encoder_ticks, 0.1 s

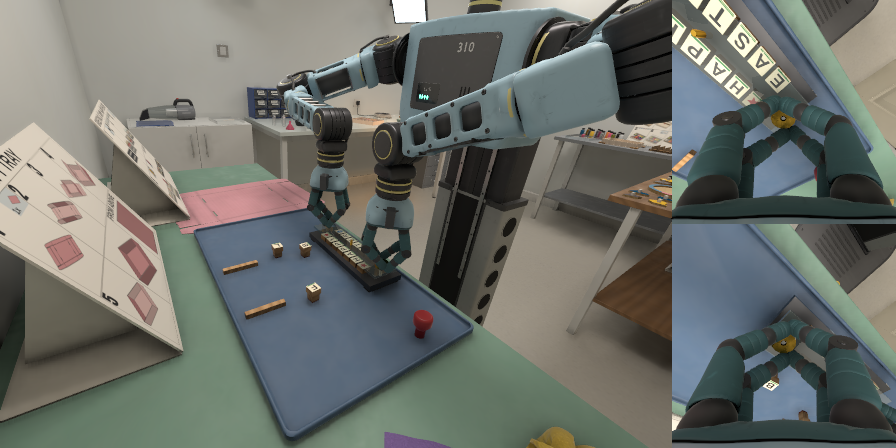R joints 64 42 -92 125 -116 85 131, 328 -99 60, 0 0 -100, -69 73 0, 0, tips 19 0 126, 19 10 131, -19 8 131, -19 0 125. L joints 91 37 -119 126 -106 67 -129, 324 106 61, 0 0 -100, -76 65 0, 0, tips 19 2 126, 19 -9 131, -19 0 126, -19 11 131. Torso joints 727. Base. Camera 671 471 374, -49 -75 -44, -85 52 6
2782,2524,1001,3467,723,3019,3536,0,19,0,126,19,10,131,-19,8,131,-19,0,125,3089,2472,697,3483,838,2812,585,0,19,2,126,19,-9,131,-19,0,126,-19,11,131,727,0,0,2048

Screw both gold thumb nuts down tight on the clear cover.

2782,2524,1000,3465,724,3018,3532,32,19,-25,131,19,25,131,-19,25,131,-19,-25,131,3087,2471,697,3482,838,2812,588,31,18,23,131,19,-25,131,-19,-25,131,-19,25,131,727,0,0,2048
